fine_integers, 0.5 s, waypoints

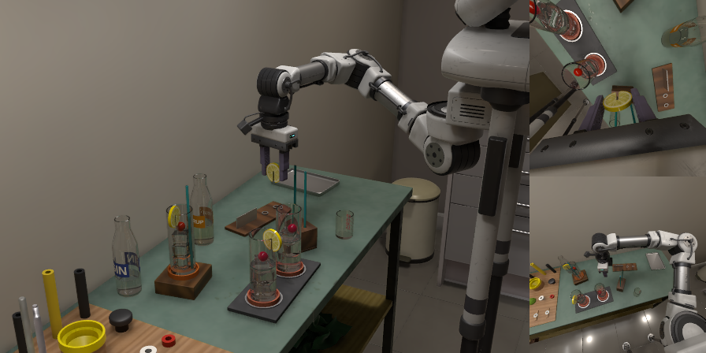R 613 209 1083, -1 1 -100, 97 -25 -1, 46. Base. Camera -78 1536 1701, 44 -81 -39, -88 -47 -1
61253,20936,108298,-24779,-19159,0,4647,0,0,0

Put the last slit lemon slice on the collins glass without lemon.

52257,26985,106661,-24867,-19061,-2,4463,3,11,1
